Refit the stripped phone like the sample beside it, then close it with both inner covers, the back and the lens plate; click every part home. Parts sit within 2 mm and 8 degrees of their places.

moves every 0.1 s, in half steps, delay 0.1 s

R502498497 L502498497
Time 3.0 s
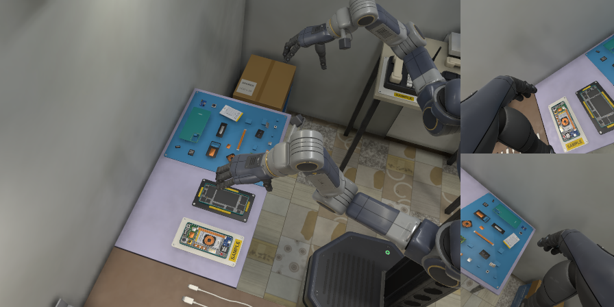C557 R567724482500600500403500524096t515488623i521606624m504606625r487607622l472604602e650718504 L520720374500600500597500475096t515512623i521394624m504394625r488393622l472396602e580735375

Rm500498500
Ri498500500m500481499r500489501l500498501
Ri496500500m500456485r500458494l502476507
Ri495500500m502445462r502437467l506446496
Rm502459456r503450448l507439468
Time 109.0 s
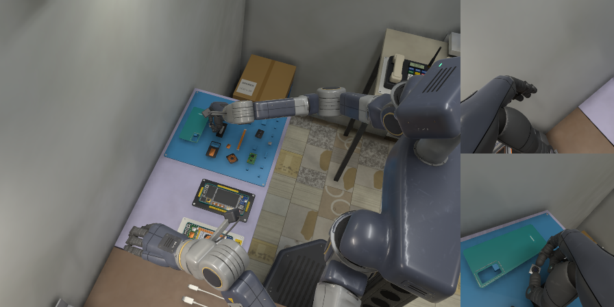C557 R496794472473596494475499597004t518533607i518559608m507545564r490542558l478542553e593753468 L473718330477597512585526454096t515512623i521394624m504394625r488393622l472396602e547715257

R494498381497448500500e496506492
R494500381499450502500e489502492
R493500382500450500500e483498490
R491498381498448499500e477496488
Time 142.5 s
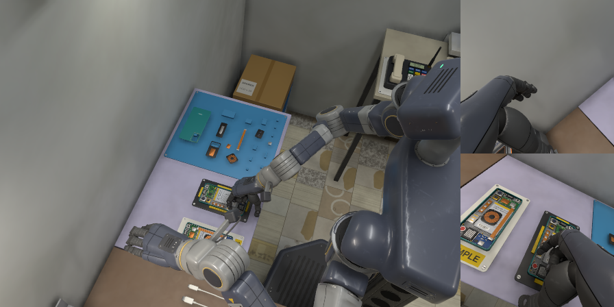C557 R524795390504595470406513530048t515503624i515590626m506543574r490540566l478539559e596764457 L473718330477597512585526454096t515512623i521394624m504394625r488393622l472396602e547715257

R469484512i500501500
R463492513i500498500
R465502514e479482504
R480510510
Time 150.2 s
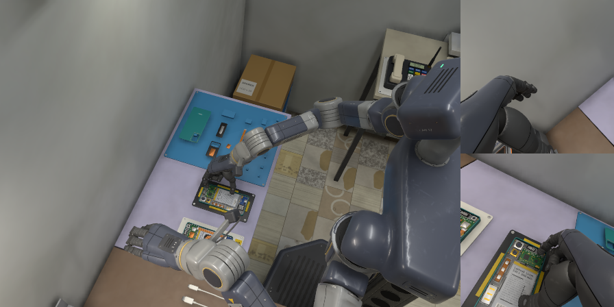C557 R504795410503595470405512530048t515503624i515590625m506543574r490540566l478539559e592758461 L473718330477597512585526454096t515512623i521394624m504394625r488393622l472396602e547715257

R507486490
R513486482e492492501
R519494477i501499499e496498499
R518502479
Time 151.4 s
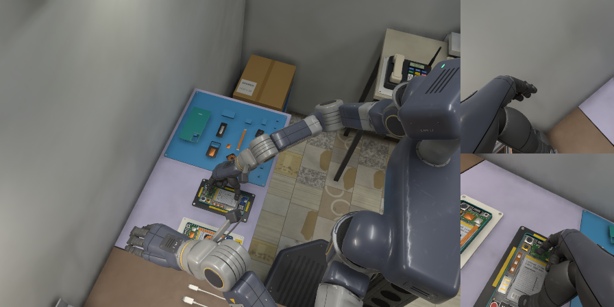C557 R508796405501595470405511530048t515503624i516589625m506543574r490540566l478539559e593760460 L473718330477597512585526454096t515512623i521394624m504394625r488393622l472396602e547715257

R508532499
Ri498502500
R508528499i498503500
R504514498
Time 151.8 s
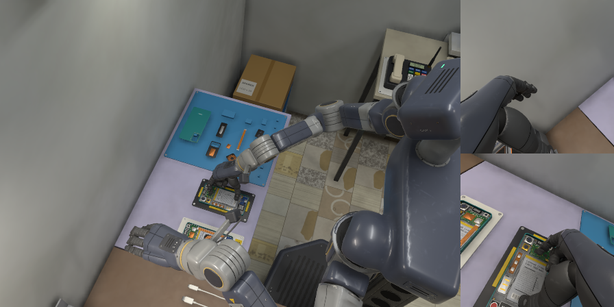C557 R508796405500595470405510530048t515503624i516589625m506543574r490540566l478539559e594761460 L473718330477597512585526454096t515512623i521394624m504394625r488393622l472396602e547715257

R500498500
R499490502
R502484504499498494500t500501499i499498497e487484508
R505478516500488497500t501507493i501489485e496480519
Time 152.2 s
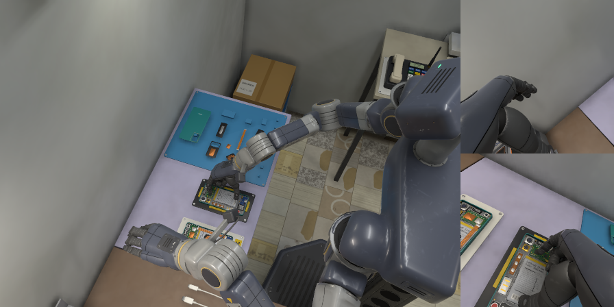C557 R507795404505595470406514530049t515503624i514591626m506543574r490540566l478539559e592759460 L472718330477597512585526454096t515512623i521394624m504394625r488393622l472396602e547715257

R506478532502476501500t501511485i502488483e510482527
R506486552505460504500t501510484i502490486e521480536
R506496569506448505500t501509489i502490495e528476543
R505500581505440506500t501511495i501490499
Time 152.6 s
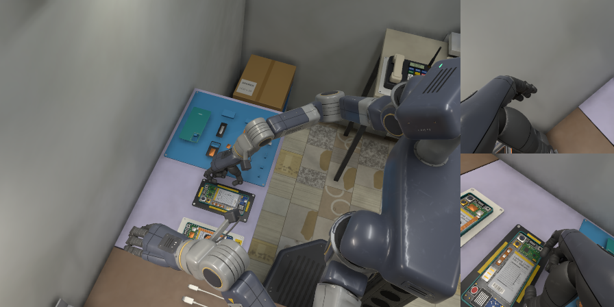C557 R509791413511596474401513508029t517515609i516576608m506543574r490540566l478539559e594755466 L473718330477597512585526454096t515512623i521394624m504394625r488393622l472396602e547715257

R507500585504434508500i501490500
R508498586503432510500t500509499i500495500
R510498587503432510500t499500500i500499500
R510498587503430510500t499498500i500498499m500500498r500500498l500501499
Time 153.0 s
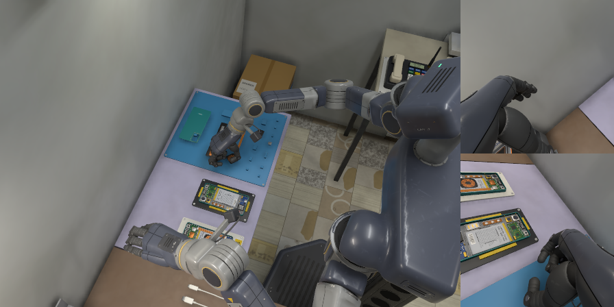C557 R509791430515597483406508466014t517526606i517566608m506543574r490540566l478539559e599750474 L473718330477597512585526454096t515512623i521394624m504394625r488393622l472396602e547715257

R507498585502432511500t501500500i500498500m500500501r501500500l501500500
R506500576499436512500t501503500r500500501
R507504568498444509500t501504500r500500501l500500501
R506508552500458507500t500501499i500498499m500501500
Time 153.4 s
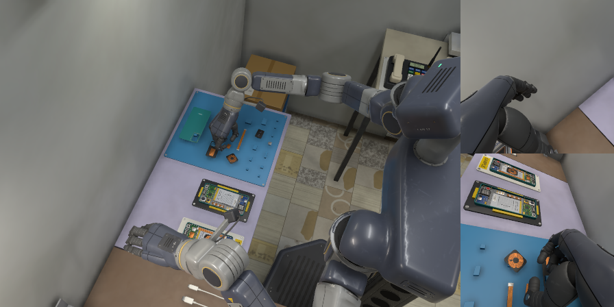C557 R511792451514599491438502421012t517527606i518565608m506543574r490540566l479539559e595744476 L473718330477597512585526454096t515512623i521394624m504394625r488393622l472396602e547715257

R507512535501472506500t500502500i500501500
R505510516500484503500t500501499i500498499l500500499
R504504505t500503499i500497499m500500497r500500497l501500497
Rt500501500i500500501m500500501r499500500l501500500
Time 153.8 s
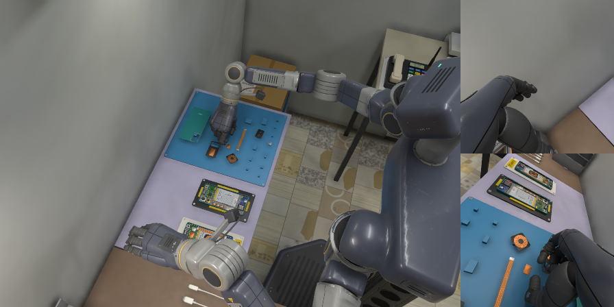C557 R511794458512599493454499411009t517529606i518564607m506544574r490540566l478539559e590741475 L473718330477597512585526454096t515512623i521394624m504394625r488393622l472396602e547715257

Rt500500501i500502501m500500501r500500501
R501502498
R500518490e495500496
R502534481
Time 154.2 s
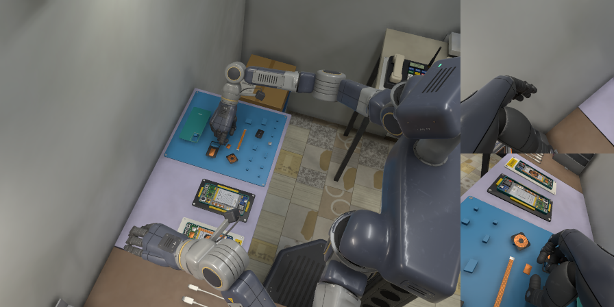C557 R511794458512599493454500411009t517530606i518565608m506544574r490540566l479539559e590741475 L473718330477597512585526454096t515512623i521394624m504394625r488393622l472396602e547715257

R504534485
R504530495
R502520501
R502510501
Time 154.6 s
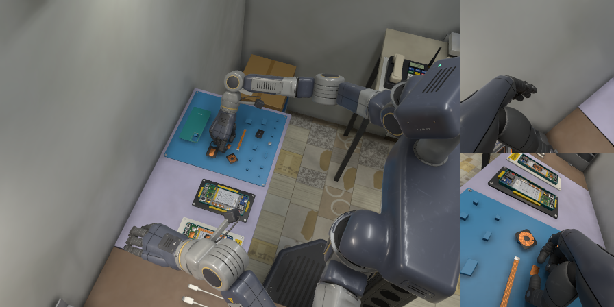C557 R511802455512599493454500411009t517530607i518565608m506544574r490540566l479539560e589743473 L473718330477597512585526454096t515512623i521394624m504394625r488393622l472396602e547715257

R503504500
hold
hold
Rt500504500i500496500
Rt500505500i500495500
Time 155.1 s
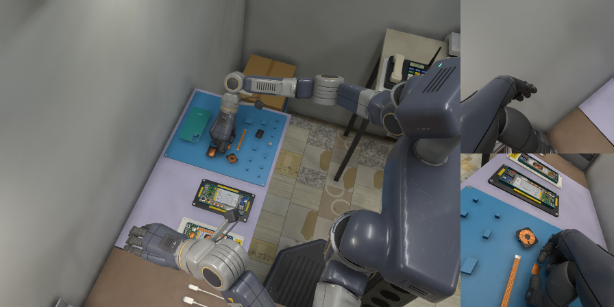C557 R511802455512599493454500411009t517530606i518565608m506544574r490540566l479539560e589744473 L473718330477597512585526454096t515512623i521394624m504394625r488393622l472396602e547715257

Ri500495500
Ri500495500
Rt500499499i500498499r500500499
Rm500500498r500500498l500500498
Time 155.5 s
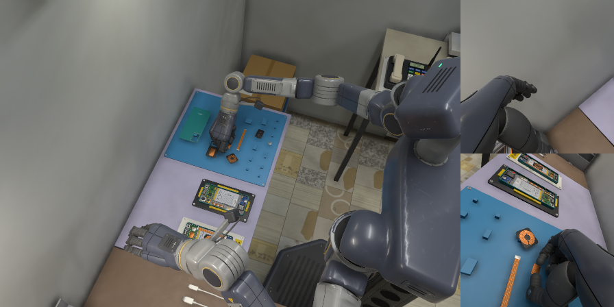C557 R511802455512599493454500411005t517532607i518561609m506544574r490540566l479539560e589744473 L473718330477597512585526454096t515512623i521394624m504394625r488393622l472396602e547715257

Rm500500497r500500497
R503494502t500502499i500498499
R503486502i500498500m500500498r500501498l500501499
R503478500
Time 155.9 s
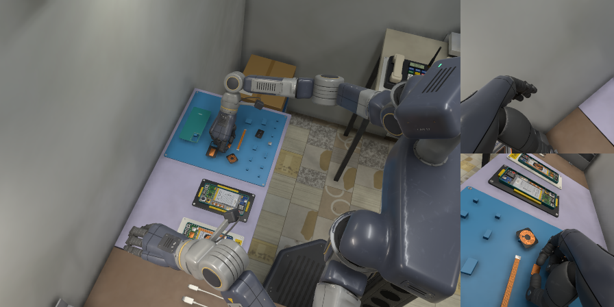C557 R511802455512599493454500411005t517532606i518561608m506544571r490540564l479539558e589744473 L473718330477597512585526454096t515512623i521394624m504394625r488393622l472396602e547715257

R503476500
R502480501
R502486501t501501500
hold
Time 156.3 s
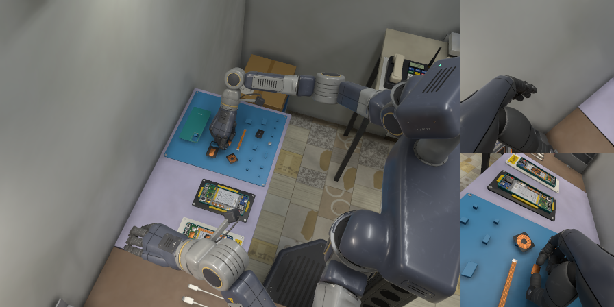C557 R511798455512599493454500411005t517532606i518561609m507544570r490541563l479540557e590743474 L473718330477597512585526454096t515512623i521394624m504394625r488393622l472396602e547715257

hold
hold
R500488490500514500500
R498478483501532498500
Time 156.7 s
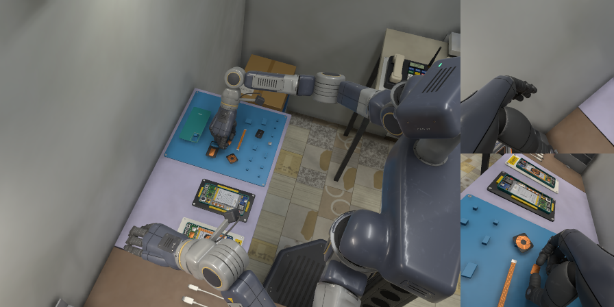C557 R511797455512599493452500412005t518532607i518561608m507544570r490541563l479540557e590743474 L473718330477597512585526454096t515512623i521394624m504394625r488393622l472396602e547715257

R496484475501550498500e545518513
R493494465500564500500e554528508
R493498460500574500500e552532501
R491498456500580500500e543534492
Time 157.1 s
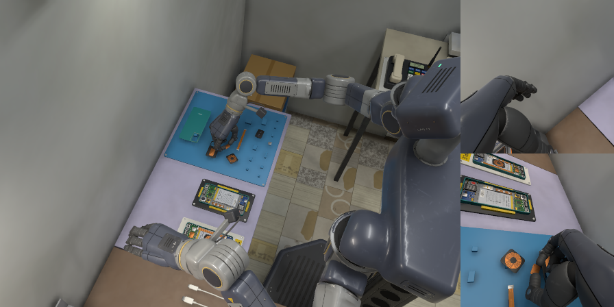C557 R509794448509599490421501439005t518532607i518561608m507544570r490541563l479540557e599747476 L473718330477597512585526454096t515512623i521394624m504394625r488393622l472396602e547715257

R492500454499580502500e530548473
R492498454499580502500e515552459
R492498454500582500500
R490498453502584501500
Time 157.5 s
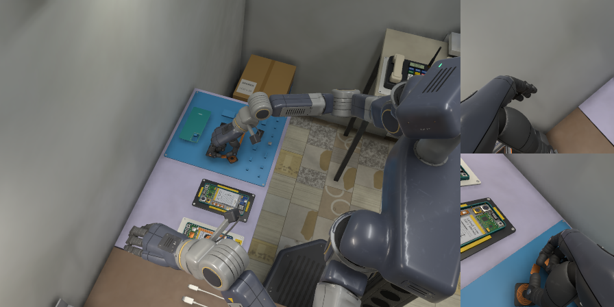C557 R507794438501599486400501496005t518532607i518561608m507544570r490541563l479540557e606757471 L473718330477597512585526454096t515512623i521394624m504394625r488393622l472396602e547715257

R487500453502586501500
R489500454500586500500
R490500453501586498500e424502441
R490500453501586498500e411488439
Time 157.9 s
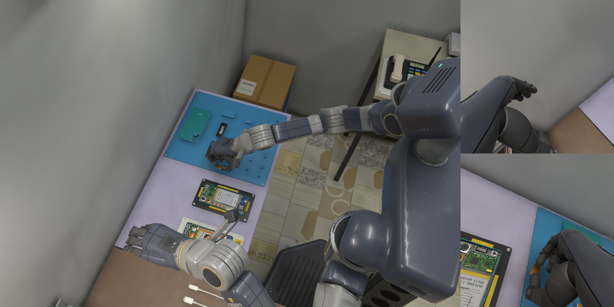C557 R504794428493599487413500550005t518532607i518561608m507544570r490541563l479540557e598764459 L473718330477597512585526454096t515512623i521394624m504394625r488393622l472396602e547715257

R490500453503586500500e406480428
R489500452501584498500e410474416
R489498452500584500500e415466407
R489498452500584500500e424458401
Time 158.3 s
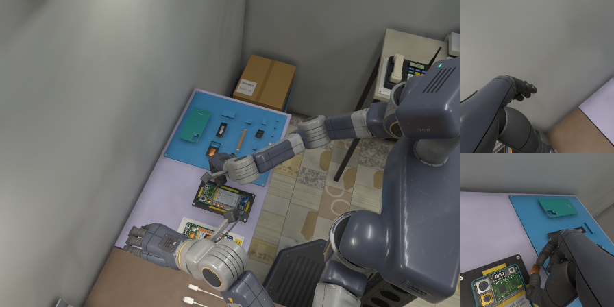C557 R500794417487599495469500595005t518532607i518561608m507544570r490541563l479540557e579760443 L473718330477597512585526454096t515512623i521394624m504394625r488393622l472396602e547715257

R491500456500574500500e437454403
R494506461500564500500e453456415
R496516472500546500500
R498524483500528500500
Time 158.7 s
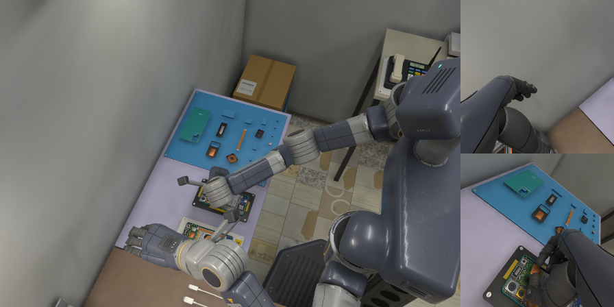C557 R498795407487599503522500598005t518532607i518561608m507544570r490541563l479540557e565751423 L473718330477597512585526454096t515512623i521394624m504394625r488393622l472396602e547715257

R500524493500514500500
R503518500
R503508502499500502500
R503502502
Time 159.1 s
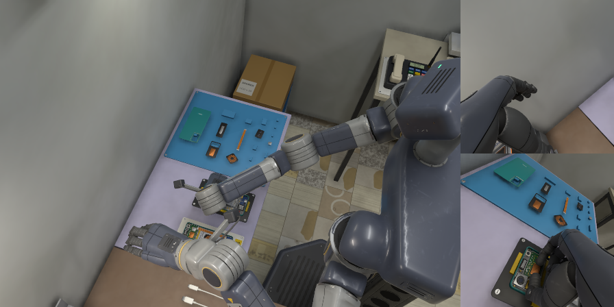C557 R498800406488599504531500595005t518532607i518561608m507544570r490541563l479540557e563748416 L473718330477597512585526454096t515512623i521394624m504394625r488393622l472396602e547715257

hold
hold
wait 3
R503496502
hold
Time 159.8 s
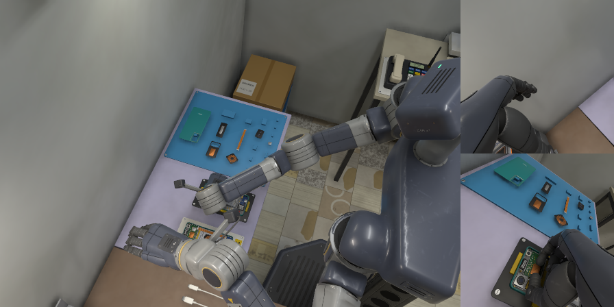C557 R498800406487599504531500595005t518532607i518561608m507544570r490541563l479540557e563748416 L473718330477597512585526454096t515512623i521394624m504394625r488393622l472396602e547715257

hold
R503504500
R503506500
R503504500
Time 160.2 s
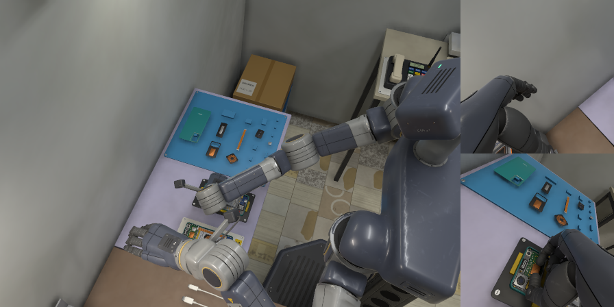C557 R498801406487599504531500595005t518532607i518561608m507544570r490541563l479540557e563749416 L473718330477597512585526454096t515512623i521394624m504394625r488393622l472396602e547715257

Rt499501500
Ri500499500
Rt500499500i500501500
Rt500497500i500502500
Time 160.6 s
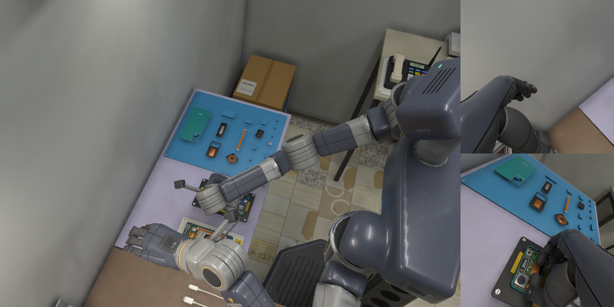C557 R498801406487599504531500595005t518532606i518561609m507544570r490541563l479540557e563749416 L473718330477597512585526454096t515512623i521394624m504394625r488393622l472396602e547715257

Rt500496501i499504499
Rt500496501
Ri500502500
hold
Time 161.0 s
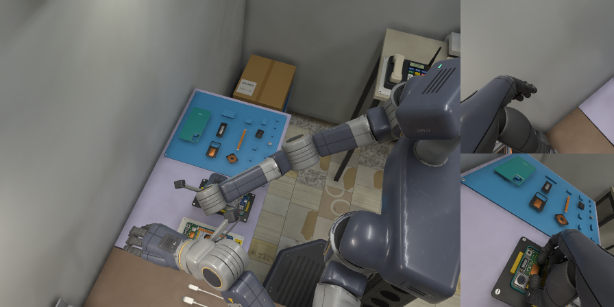C557 R498801406487599504531500595010t518529606i517565608m507544570r490541563l479540557e563749416 L473718330477597512585526454096t515512623i521394624m504394625r488393622l472396602e547715257

Rt500498501
hold
Rt500497501
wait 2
R503492500
R503484502t499502501i500497500m500500504r500499503l500499503
R512474514502492501500t499505500
R525468526502480501500
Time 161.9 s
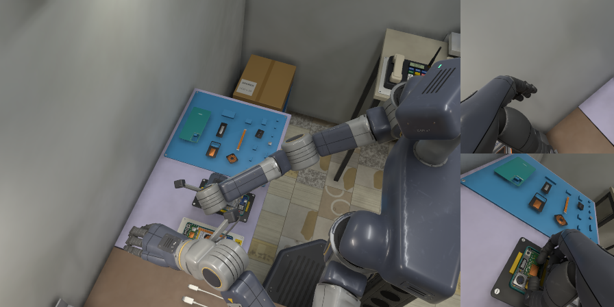C557 R498800406487599504531500595012t518527607i518565608m506544570r490541563l479540557e563749416 L473718330477597512585526454096t515512623i521394624m504394625r488393622l472396602e547715257

R535470533500474500500t500501499i500498499m499500500l501500500
R535474536500472500500t500501500i500500499m499500500e523512579
R537478535500470500500t500499499i500498499e510484600
R543484539500466500500m500500498r500500499l500500498e522488601
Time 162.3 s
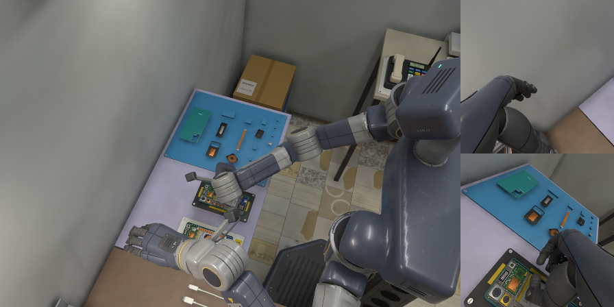C557 R504793413486599502513500599006t517531606i518561608m506544574r490540566l479539559e569754431 L473718330477597512585526454096t515512623i521394624m504394625r488393622l472396602e547715257

R557494557501454498500t500501500i500499500m501500500r499500500l499500500
R570498570500444497500m500500499r500500499l500500499
R574498572498442499500i500501501m500500502r500500501l500500501
R569496568499444502500i500501500
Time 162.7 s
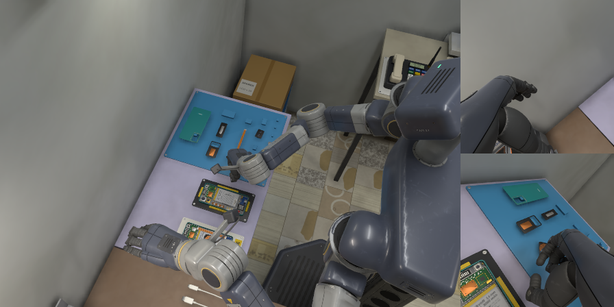C557 R514792422487599498484500599005t517531606i518560607m506543573r490540565l478539559e582756454 L473718330477597512585526454096t515512623i521394624m504394625r488393622l472396602e547715257

R566496566500446500500i500501500e629502578
R564498565501446498500e637496564
R562500564500448500500e642484553
R562500564500448500500e642460551
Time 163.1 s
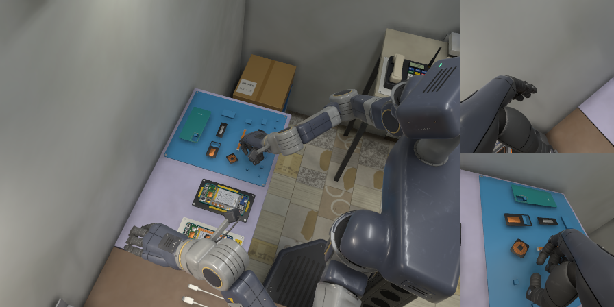C557 R530791439489599492439500580005t517532606i518562608m506543574r490540566l478539559e611758471 L473718330477597512585526454096t515512623i521394624m504394625r488393622l472396602e547715257

R566498569500444500500e644432547
R571498572500442500500e643406542
R563500562500450500500
R545504546500464500500
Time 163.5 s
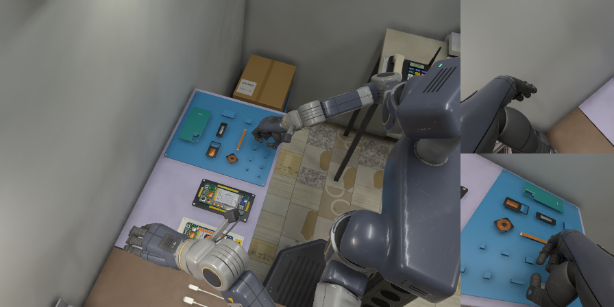C557 R545791453494599488412500547005t517532606i518562608m506543574r490540566l478539559e643744481 L473718330477597512585526454096t515512623i521394624m504394625r488393622l472396602e547715257

R524502528500480500500
hold
R502500501
hold
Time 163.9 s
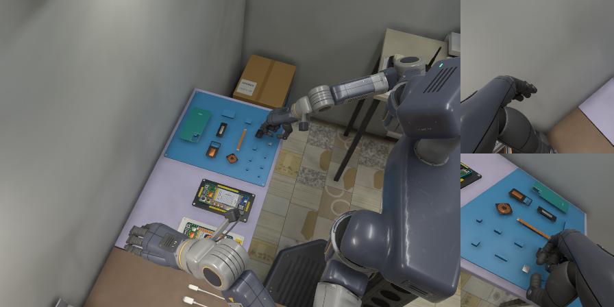C557 R551792459496599487405500531005t517532606i518562608m506543574r490540566l478539559e653733483 L473718330477597512585526454096t515512623i521394624m504394625r488393622l472396602e547715257

hold
hold
hold
R500500497
hold
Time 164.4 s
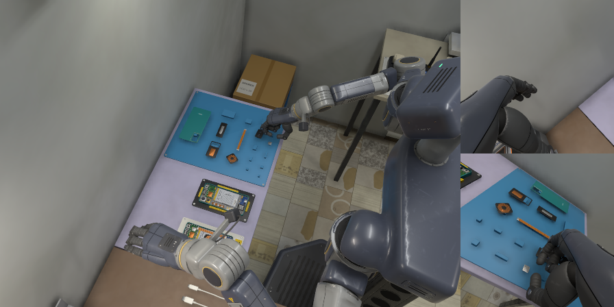C557 R551792459496599487405500531005t517532606i518562608m506543574r490540566l478539559e653733483 L473718330477597512585526454096t515512623i521394624m504394625r488393622l472396602e547715257

hold
R492516497
R484534495
R488536496
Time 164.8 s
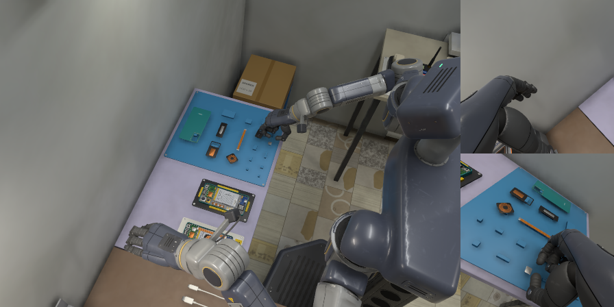C557 R549795458496599487405500531005t517532606i518562608m506543574r490540566l478539559e652735483 L473718330477597512585526454096t515512623i521394624m504394625r488393622l472396602e547715257

R498528499
R503518500499500502500
R503512500
hold
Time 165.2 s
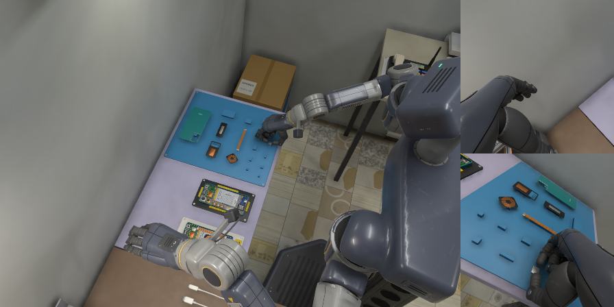C557 R548800458496599487405500531005t517532606i518562608m506543574r490540566l478539559e650739482 L473718330477597512585526454096t515512623i521394624m504394625r488393622l472396602e547715257

hold
Rt500504500i500496500
Rt500505500i500495500
Ri500495500
